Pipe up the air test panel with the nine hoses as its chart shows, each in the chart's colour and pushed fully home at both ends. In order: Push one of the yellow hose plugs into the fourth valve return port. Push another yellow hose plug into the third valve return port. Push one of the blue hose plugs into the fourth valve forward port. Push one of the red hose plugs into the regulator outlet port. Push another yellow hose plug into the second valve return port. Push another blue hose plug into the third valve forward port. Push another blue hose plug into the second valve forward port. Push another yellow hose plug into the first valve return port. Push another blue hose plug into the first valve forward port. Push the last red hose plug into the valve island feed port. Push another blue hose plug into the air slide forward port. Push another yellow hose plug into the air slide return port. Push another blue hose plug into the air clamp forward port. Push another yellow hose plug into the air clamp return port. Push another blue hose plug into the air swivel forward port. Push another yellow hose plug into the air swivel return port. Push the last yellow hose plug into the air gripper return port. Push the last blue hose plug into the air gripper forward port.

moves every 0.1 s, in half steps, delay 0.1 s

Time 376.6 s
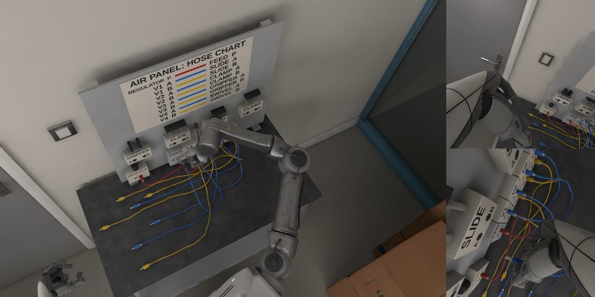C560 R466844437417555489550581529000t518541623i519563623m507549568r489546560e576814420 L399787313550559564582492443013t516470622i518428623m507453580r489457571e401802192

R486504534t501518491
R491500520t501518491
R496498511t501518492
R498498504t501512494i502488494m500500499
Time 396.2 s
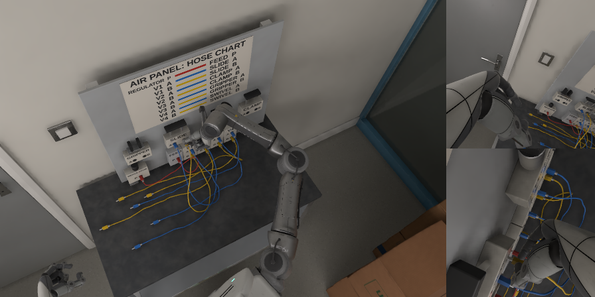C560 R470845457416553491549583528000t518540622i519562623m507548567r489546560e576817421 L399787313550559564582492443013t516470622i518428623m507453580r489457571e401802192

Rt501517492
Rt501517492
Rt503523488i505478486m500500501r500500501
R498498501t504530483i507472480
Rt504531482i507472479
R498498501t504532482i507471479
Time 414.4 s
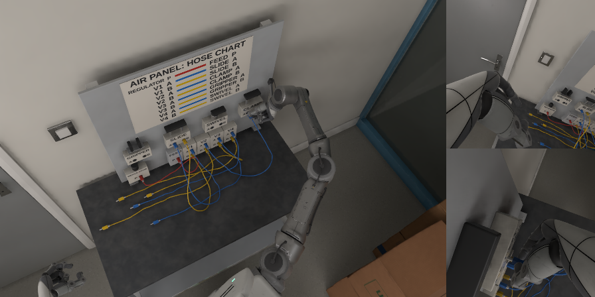C560 R540845494416553492550583526000t518540622i519562623m507548568r489547560e601813411 L399787313550559564582492443013t516470622i518428623m507453580r489457571e401802192

Rt503512495i502489494
Rt504513494i503487493
Rt504515494i503486493
Rt504516494i503485492
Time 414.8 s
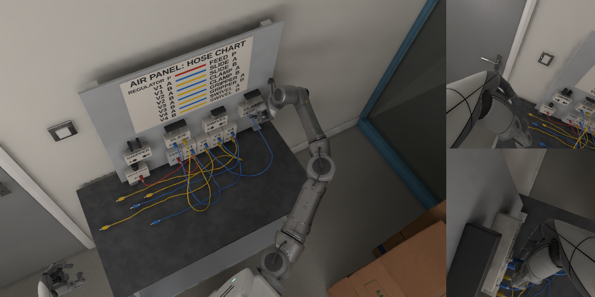C560 R540845494416553492550583526000t518540622i519562623m507548568r489547560e601813411 L399787313550559564582492443013t516470622i518428623m507453580r489457571e401802192

Ri502484491
Rt504515493
hold
hold
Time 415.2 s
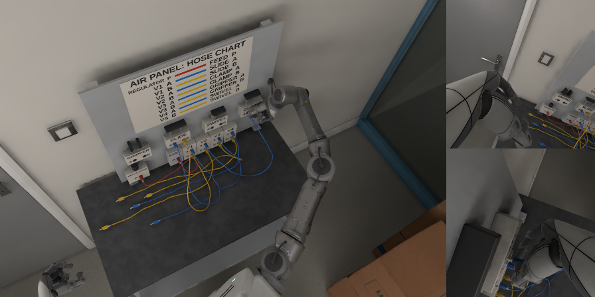C560 R540846494416553492550583526000t518541622i523562624m507548568r489547560e601813411 L399787313550559564582492443013t516470622i518428623m507453580r489457571e401802192

Rt505518491i500480487r500499501
R496494501t506528484i502472479
Rt507529483i504471478
R497496502t507531483i506471479
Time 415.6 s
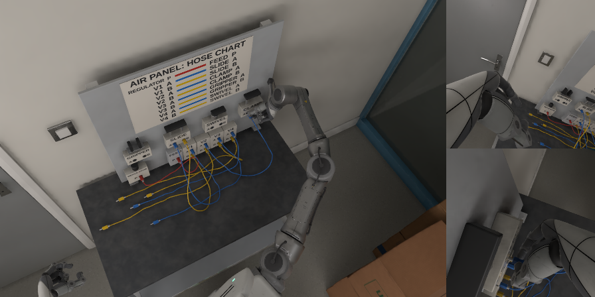C560 R539846494416553492550583526000t518541622i520562623m507548568r489546560e600813411 L399787313550559564582492443013t516470622i518428623m507453580r489457571e401802192

R495498504
R493500508
R493500511
R492498512
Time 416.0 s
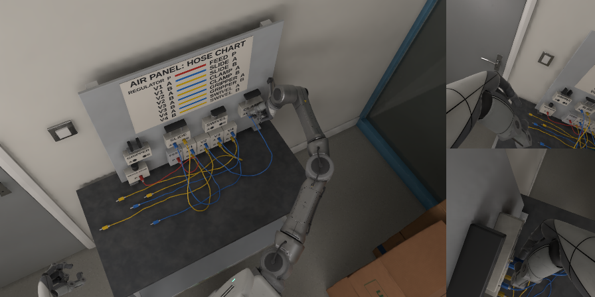C560 R539845495416553492550583526000t518541622i519562623m507548568r489546561e599813412 L399787313550559564582492443013t516470622i518428623m507453580r489457571e401802192

R490500513
R491500515
R493500511t504531482
Rt504531482
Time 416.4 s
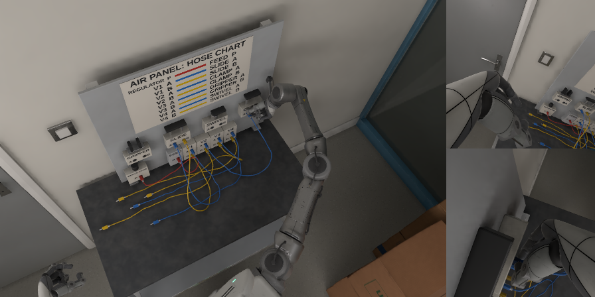C560 R538845496416553491550583526000t518541622i519562623m507548568r489546561e596814413 L399787313550559564582492443013t516470622i518428623m507453580r489457571e401802193

R497498502t504531482
R500498497t504531482
Rt504531482
Rt504531482
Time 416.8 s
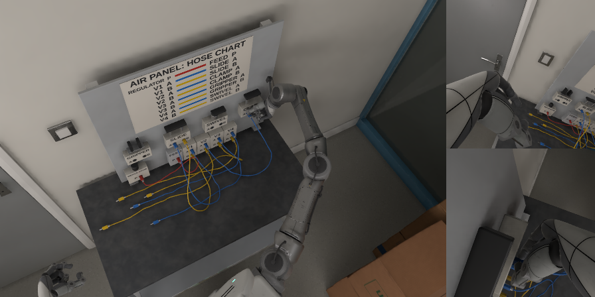C560 R538845496416553492550583526000t518541622i519562623m507548568r489546561e597814413 L399787313550559564582492443013t516470622i518428623m507453580r489457571e401802193

Rt504531482r500500499
Rt504531482
R500498497t504531482
Rt504531482
Rt504531482
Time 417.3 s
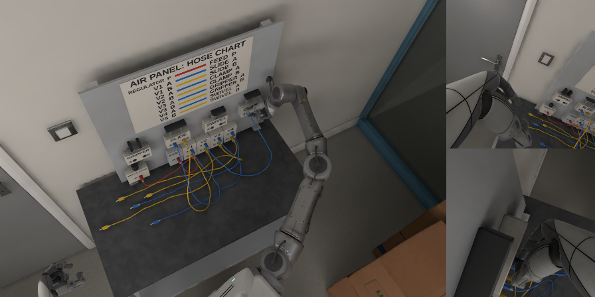C560 R538845496416553492550583526000t518541622i519562623m507548568r489546560e598813413 L399787313550559564582492443013t516470622i518428623m507453580r489457571e401802192

Rt504531482
Rt503527486i506474484
Rt501512495i502488494
Rt500499500i500501500
hold
Ri500501500
Rt500499500i500501500
Rt500498500i500503500
Rt499493500i499507500m500499503r500499502
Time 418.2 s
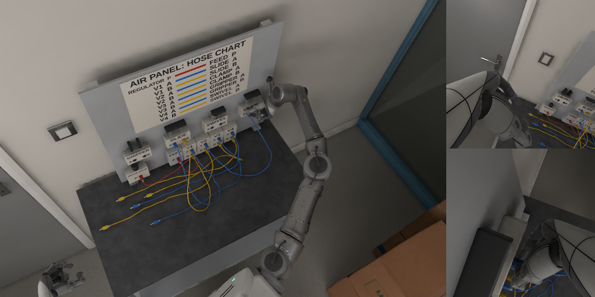C560 R538845496416553492550583526001t518538622i519564623m507548568r489546560e598813412 L399787313550559564582492443013t516470622i518428623m507453580r489457571e401802192

Rt498490499i498509500m500499506r500499506
Rt499493500i499505501m500500506r500499506
Rt500498500m500500507r500499506
Ri500499500m500500506r500499505
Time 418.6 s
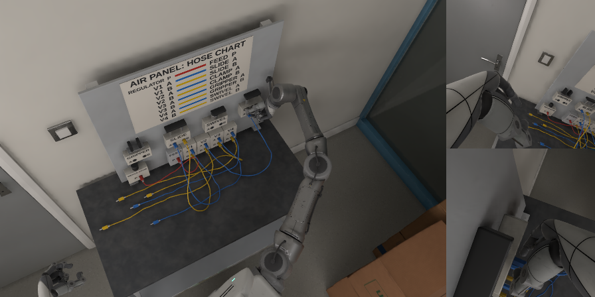C560 R538845496416553492550583526014t516530622i518572624m507548574r489545566e598813412 L399787313550559564582492443013t516470622i518428623m507453580r489457571e401802192

Rm500499505r500499504
R503496498r500499503
R508494497
R514488492
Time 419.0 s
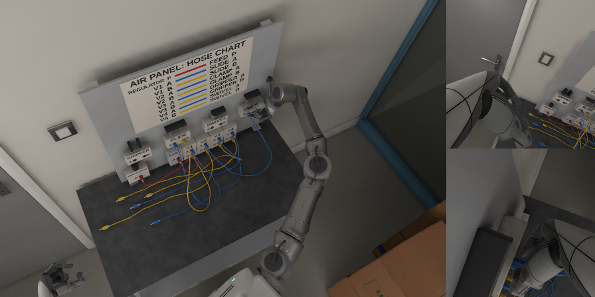C560 R539845496416553492550583526013t516530622i518571624m507547580r489543571e598813412 L399787313550559564582492443013t516470622i518428623m507453580r489457571e401802192

R519484485
R518478471502496499500
R509474454504494499500
R494470438509490498500
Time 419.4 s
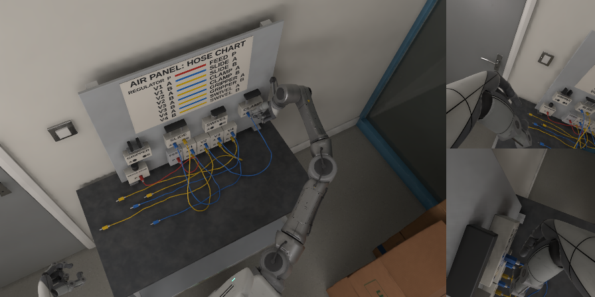C560 R542842492416553491550582528012t516530622i518571624m507546580r489543571e602812410 L399787313550559564582492443013t516470622i518428623m507453580r489457571e401802192

R474470426510484497500
R452474421512480496500
R436482420513480494500
R427486425515478496500
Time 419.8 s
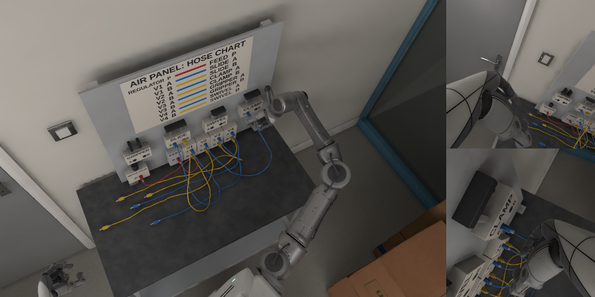C560 R535837476419557487548578540012t516530622i518571623m507546580r489543571e611808403 L399787313550559564582492443013t516470622i518428623m507453580r489457571e401802192

R421490427515478496500
R417494431515478496500
R415496435513476494500
R413498436513476494500e469492519
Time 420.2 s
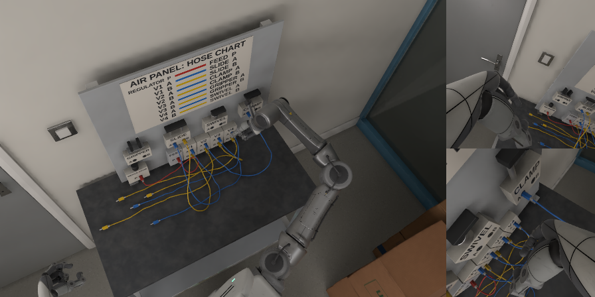C560 R517836461424562481543570556012t516530622i518571624m507546580r489543571e612807402 L399787313550559564582492443013t516470622i518428623m507453580r489457571e401802192

R412502437515478496500
R412502437515478496500
R411504440515478496500
R413506442515480496500
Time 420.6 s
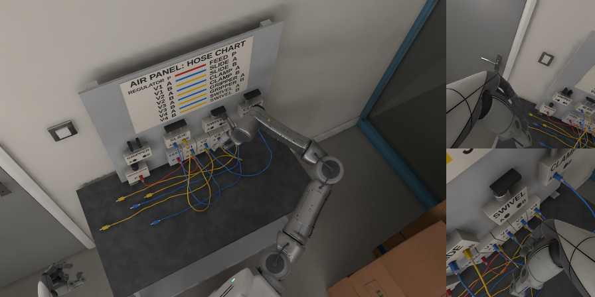C560 R498836447430567476535562571012t516530622i518571623m507546580r489543571e604806407 L399787313550559564582492443013t516470622i518428623m507453580r489457571e401802192

R413508442515480496500
R410508441515478496500e430490528
R409510444515478496500
R409512444515478496500
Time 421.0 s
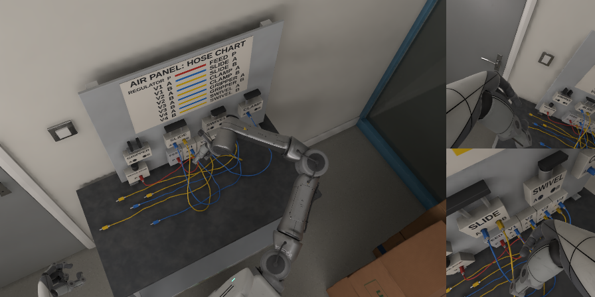C560 R478839435437573473525552582012t516530622i518571624m507546580r489543571e591805413 L399787313550559564582492443013t516470622i518428623m507453580r489457571e401802192

R409514444515480496500
R409516444515480496500
R412516445516478498500
R412518445516478498500e408492507
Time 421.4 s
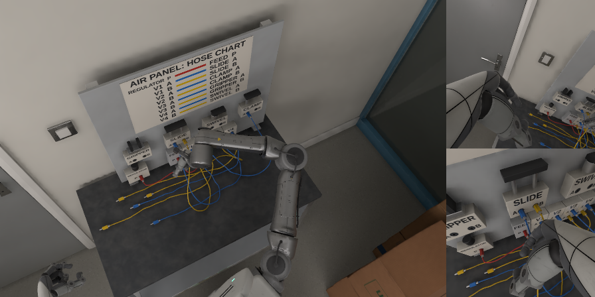C560 R458843423444578472513542590012t516530622i518571624m507547580r489543571e572804418 L399787313550559564582492443013t516470622i518428623m507453580r489457571e401802192

R412522447515480496500
R413524449515480496500
R413526449516480498500
R413530449516480498500
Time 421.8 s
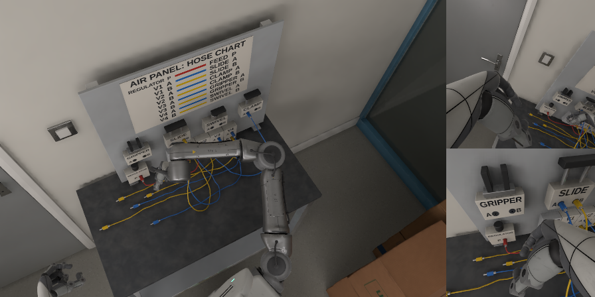C560 R439848411452583472499531595012t516530622i518571623m507547580r489543571e551802419 L399787313550559564582492443013t516470622i518428623m507453580r489457571e401803192

R414532451515480496500
R414536451516478495500
R416540452516478498500
R420546454516480498500
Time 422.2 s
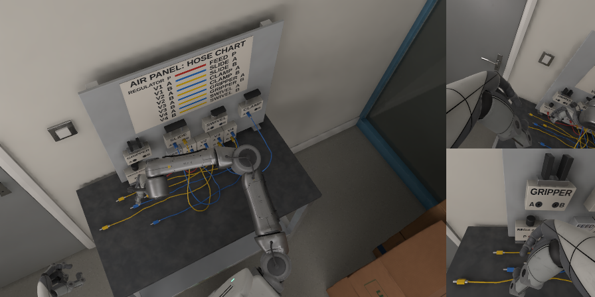C560 R419856400460588475483520597012t516530622i518571623m507547580r489543571e529804416 L399787313550559564582492443013t516470622i518428623m507453580r489457571e401802192

R422550457516480498500e413516467
R424554459516480498500
R428560461516480498500
R436570464513482497500
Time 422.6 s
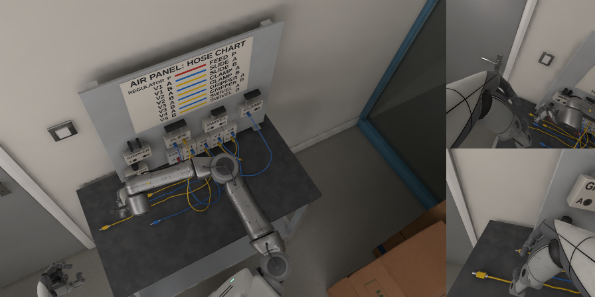C560 R402868391466592479469510594012t516530622i518571623m507547580r489543571e510808409 L399787313550559564582492443013t516470622i518428623m507453580r489457571e401802192

R444576468512484498500
R456574477510488500500
R466566483507492499500
R478552489
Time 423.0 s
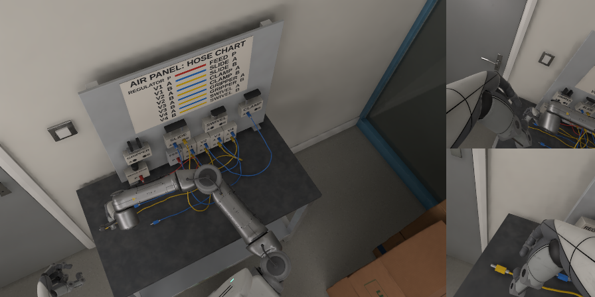C560 R390884384471594483458503591012t516530622i518571623m507547580r489543571e496816401 L399787313550559564582492443013t516470622i518428623m507453580r489457571e401802192

R491536495501500502500
R499516498
R501504502
hold
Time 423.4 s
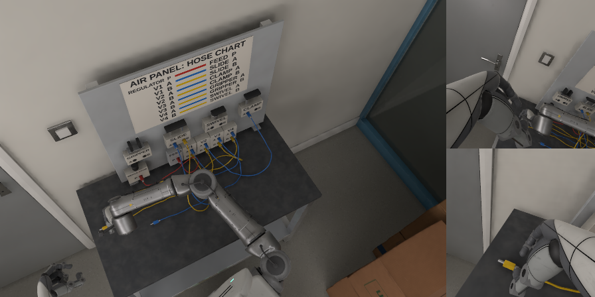C560 R387891383471594484457502590012t516530622i518571623m507547580r489543571e492821399 L399787313550559564582492443013t516470622i518428623m507453580r489457571e401802192

hold
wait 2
R504498502
hold
R504498502
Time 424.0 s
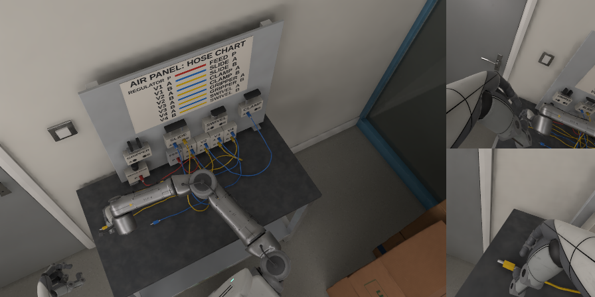C560 R387891383471594484458502591012t516530622i518571623m507547580r489543571e492821399 L399787313550559564582492443013t516470622i518428623m507453580r489457571e401802192

hold
hold
R500502497
R496510495
R491518495
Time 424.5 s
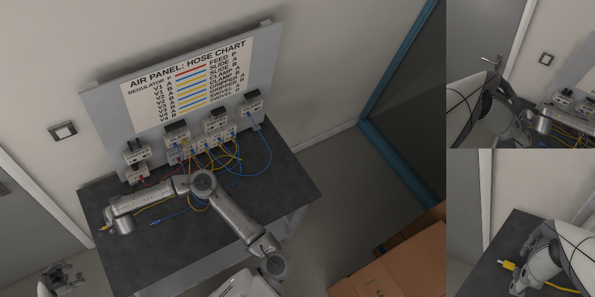C560 R387892383471594484457502590012t516530622i518571623m507547580r489543571e492822399 L399787313550559564582492443013t516470622i518428623m507453580r489457571e401802192

R489524493
R491524495
R495520497
R498514497
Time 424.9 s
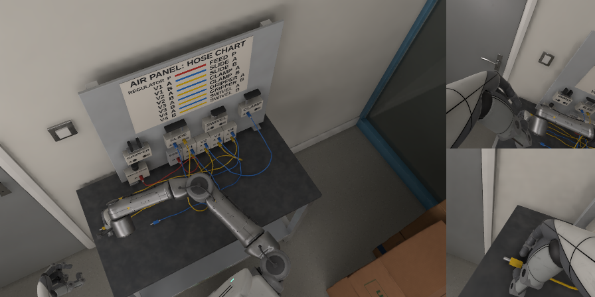C560 R384897382471594484457502590012t516530622i518571623m507547580r489543571e489825397 L399787313550559564582492443013t516470622i518428623m507453580r489457571e401802192

R499508498
R502504499
hold
hold
Rt500503500i500498501
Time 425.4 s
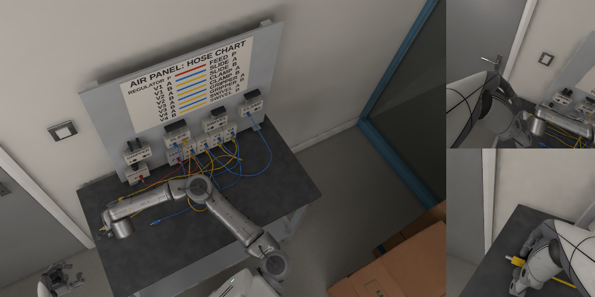C560 R384898382471594484458502591012t516530622i518571623m507547580r489543571e488826396 L399787313550559564582492443013t516470622i518428623m507453580r489457571e401802192

Rt501504500i501496501
Rt501504500
Rt501504500i500496500
Rt501504500i500496500
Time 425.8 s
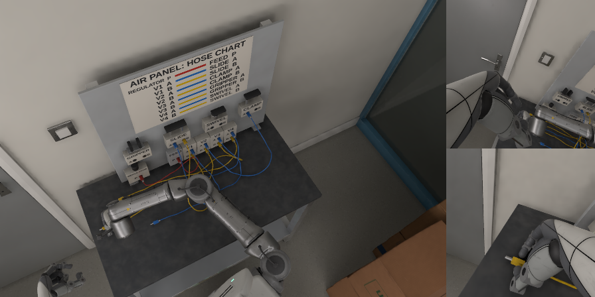C560 R384898382471594484458502591007t517534622i519568623m507547580r489543571e488826396 L399787313550559564582492443013t516470622i518428623m507453580r489457571e401802192

Rt501504501i500496501
Rt500504500i500496501
Rt500505498i500496498
Rt502516493i503484492m500500497r500501497
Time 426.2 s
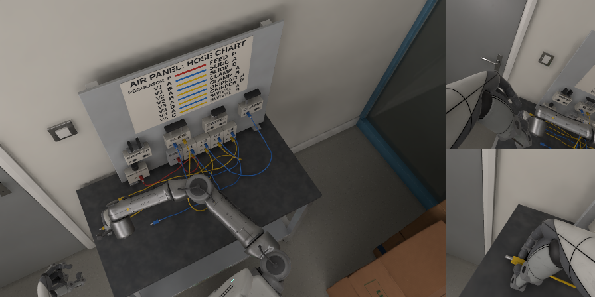C560 R384898382470594484458502591002t517538623i519565624m507547580r489543571e488826396 L399787313550559564582492443013t516470622i518428623m507453580r489457571e401802192

Rt503527487i506475484r500500497
Rt503529486i506474483m500500496r500500497
Rt503527487i505476485m500500497r500500497
Rt502523490i504479488m500500497r500500497
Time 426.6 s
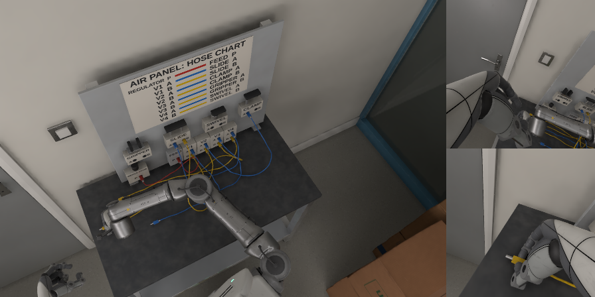C560 R384898382471594484458502591000t518540621i519563622m507547576r489544568e488826396 L399787313550559564582492443013t516470622i518428623m507453580r489457571e401802192

Rt502519492i504482490m500500497r500500497
Rt501515494i502485493m500500497r500501497
R502502499t500512496i502488495m500501498
Rt500508497i501492497m500501500r500501500
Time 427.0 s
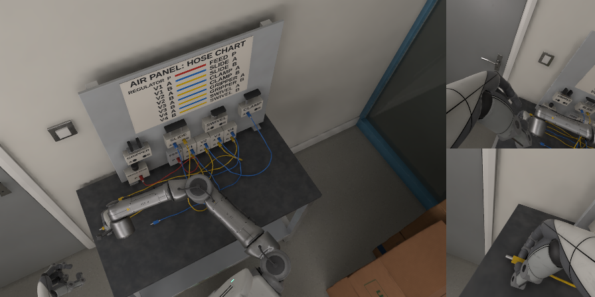C560 R384898382471594484458502591000t518540621i519563622m507547572r489544564e488826396 L399787313550559564582492443013t516470622i518428623m507453580r489457571e401802192

Rt500504499i501495499m500500502r500500502
Rt500502499i501497499m500500503r500500503
R503500500t500503499
R504496499t500503499i500497499m499500502r500499502
R506486498t500504499
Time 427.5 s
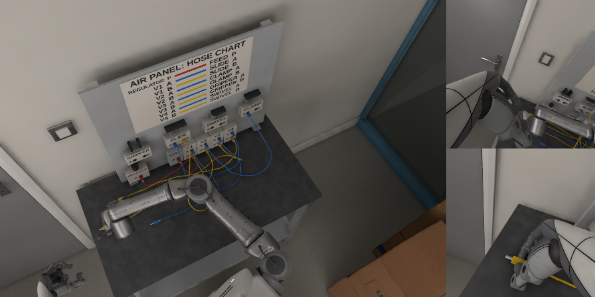C560 R384898382471594484458502591001t518539622i519564623m507547574r489545566e488826396 L399787313550559564582492443013t516470622i518428623m507453580r489457571e401802192

R514472499t500504499m500500501
R532458495t500504499i501496499
R552446489t500504499i501495498m500500498r500501498
R575440481t500505499i501494498m500500497
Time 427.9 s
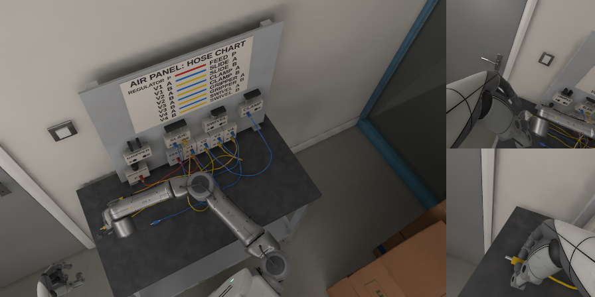C560 R387893381470594484458502591000t518540622i519563623m507547575r489544567e491822398 L399787313550559564582492443013t516470622i518428623m507453580r489457571e401802192

R596440472t500507498i501494498m500500497r500501497
R612446467t500508497i501493497m500501498
R621454465t500509497i501492497
R626464466t500510496i501491496
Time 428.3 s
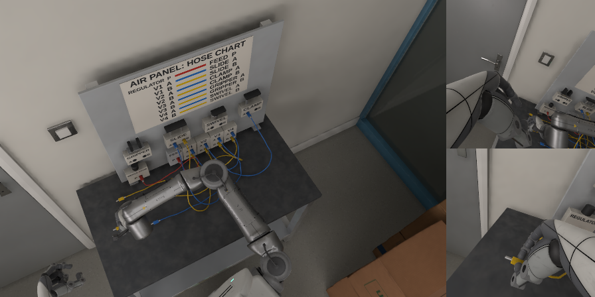C560 R406881376469594484458501591000t518540622i519562623m507547572r489545564e503810405 L399787313550559564582492443013t516470622i518428623m507453580r489457571e401802192

R629470469t501511496i502490495
R631474475498502497500t501512496i502489495
R632474482494508499500t501513495i502488494r500500499
R632476489490512500500t501513495m500500499
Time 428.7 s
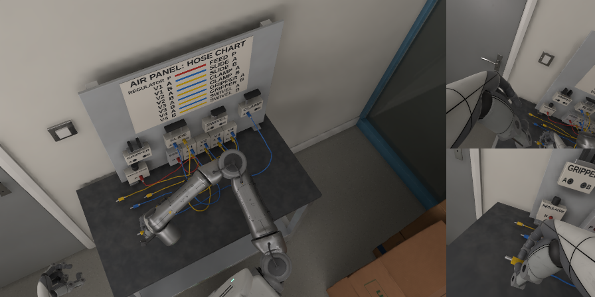C560 R433874369469594484458502591000t518540623i519562623m507548572r489545564e519802411 L399787313550559564582492443013t516470622i518428623m507453580r489457571e401802192

R636478497486518501500t501514494i503487493r500501499
R624476511481522502500t501515494i503486493m500500499
R601476530480526503500t501515493i503485492m500500499r500501499e619492515
R585476552480528503500t501516493m500500499e634498508
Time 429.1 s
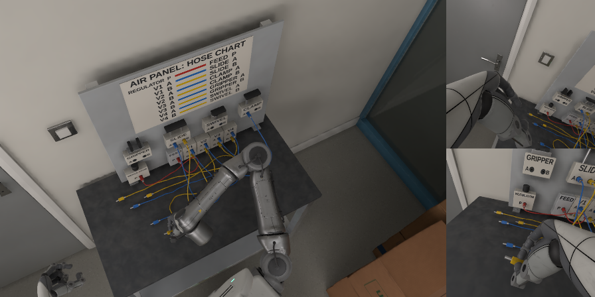C560 R461869369463591480470509595000t518541623i520562624m507548571r489546563e542798416 L399787313550559564582492443013t516470622i518428623m507453580r489457571e401802192

R579474573478528502500t501517492i501484491m500500498r500500499e654510500
R593472587480528503500t502517492r500500499e683516482
R615470595481528505500t501515493i501486492e707520455
R637466585479526506500t501510496i502491496m500501499r500501499e720524419
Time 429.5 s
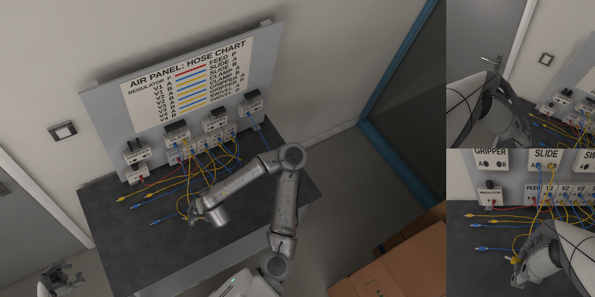C560 R479863383456586475490524597000t518540623i519562623m507548569r489546561e576799416 L399787313550559564582492443013t516470622i518428623m507453580r489457571e401802192

R655460569479526506500t501511495i502489495
R655456543481528505500t501513494i502488494
R644454513480528503500t501515493i502486492
R621452511480528503500t502517493i503485492
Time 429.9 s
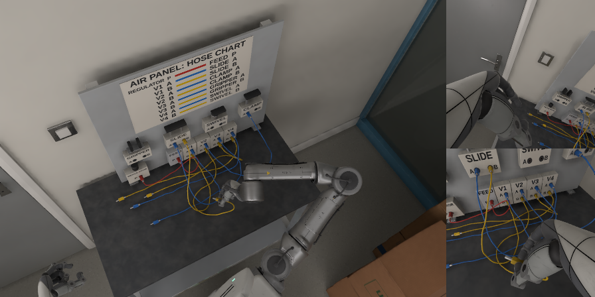C560 R510855398446579472508538592000t518540623i519562623m507549568r489547561e622804392 L400787313550559564582492443013t516470622i518428623m507453580r489457571e401802192

R597450535478528505500t502518492i504484491e566522409
R578450566478526505500t502518492e533518451
R568452592478526505500t501517492e512510483
R560456608481528505500t501517492
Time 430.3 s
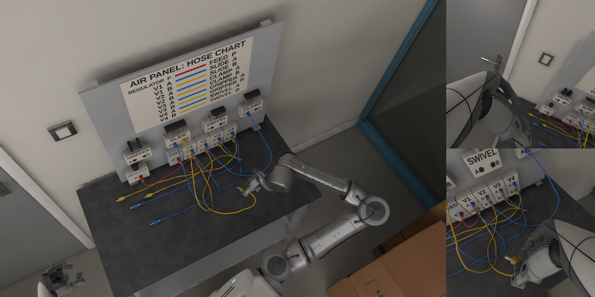C560 R532844406436572473525552582000t518540623i519562623m507549568r489547561e639809370 L399787313550559564582492443013t516470622i518428623m507453580r489457571e401802192

R554460613481528505500t502517492
R548468615481528505500t502517492
R545478620481528505500t502517492
R542488623481528505500t501517492
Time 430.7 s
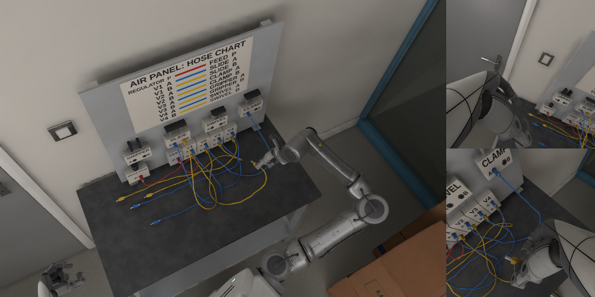C560 R544835430428565476537565566000t518540623i519562623m507549568r489547561e637808372 L399787313550559564582492443013t516470622i518428623m507453580r489457571e401802192

R537498624481528505500t501517492
R532510623483530504500t501517492
R526522622483530504500t501517492
R518532622483528504500t501517492
